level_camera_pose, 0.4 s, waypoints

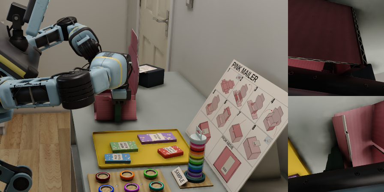R -67 584 1413, 0 100 -3, -14 3 99, 0. L -97 572 1735, 54 83 14, -13 -9 99, 13. Base. Camera 599, 2 33 94, 100 -5 0
R483646603500600497486503599000 L476643684554583514487491599013 B500500500

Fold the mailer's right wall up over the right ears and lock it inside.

R483639605498599513486487598000 L476645684555582517486489598010
